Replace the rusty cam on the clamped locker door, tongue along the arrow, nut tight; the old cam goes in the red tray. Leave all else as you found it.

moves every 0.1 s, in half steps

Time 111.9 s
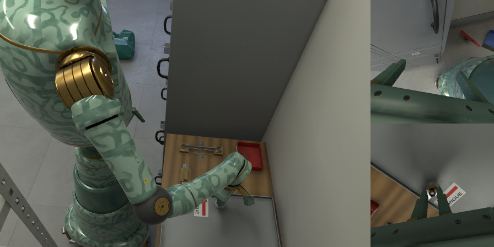C550 R555742365500600500444500417019e496670327 L469802486558581493459521411110e403694488

R500498500502384499500
R500500500502386499500
R499500498500384500500
R500500500500386500500
R500500500500392500480
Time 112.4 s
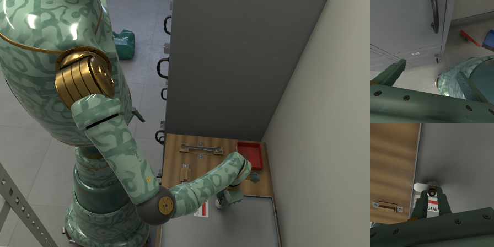C550 R555742365500600500547500412019e497668326 L469802486558581493459521411110e403694488

R500498500500434500500
R500498500500478500500
R500498500
R500498500500508500500e496506501
R500498500500548500500e494508502
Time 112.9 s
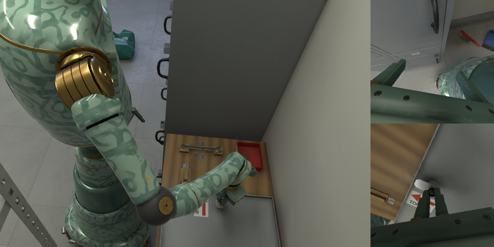C550 R554742365500600500558500418011e498668325 L469802486558581493459521411110e403694488

R500498500500592500500
R500498500500612500500
R500498500500614500500
R500498500500614500500
R500498500500614500500
